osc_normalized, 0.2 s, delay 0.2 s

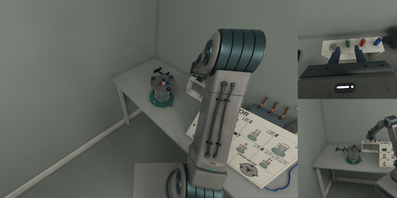R 642 -219 233, 51 -56 -65, -74 -67 0, 42. Base. Camera 2 150 734, 67 0 -74, 1 -100 0

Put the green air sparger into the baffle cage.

[0.069, -0.081, -0.094, 0.000, 0.000, 0.000, 0.24, 0.000, 0.000, 0.000]
